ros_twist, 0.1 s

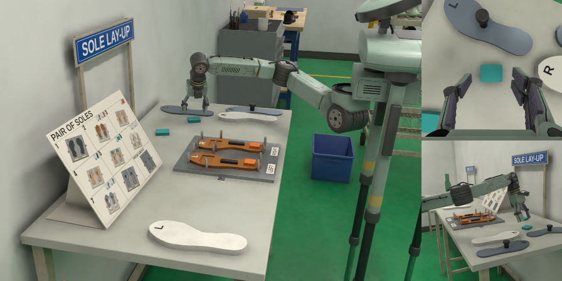R 854 -197 67, 18 -36 -91, -90 -44 0, 76. Base. Camera 353 1550 712, 22 -89 -40, -97 -24 1

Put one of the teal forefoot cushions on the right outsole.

twist: {linear: {x: 0.015, y: -0.029, z: -0.083}, angular: {x: 0.00, y: 0.00, z: 0.00}}
gripper: {position: 0.076}
cmd_vel: {linear: {x: 0.000, y: 0.000}, angular: {z: 0.00}}
